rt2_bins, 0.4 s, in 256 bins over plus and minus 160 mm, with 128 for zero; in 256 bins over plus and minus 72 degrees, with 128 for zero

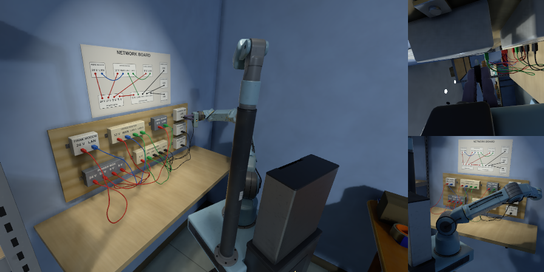R 679 -45 1160, 11 99 1, 0 1 -100, 9. Base. Camera -395 556 1496, 76 -54 -36, -56 -83 6

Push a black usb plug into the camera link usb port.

0 134 128 126 128 128 128 255 128 128 128
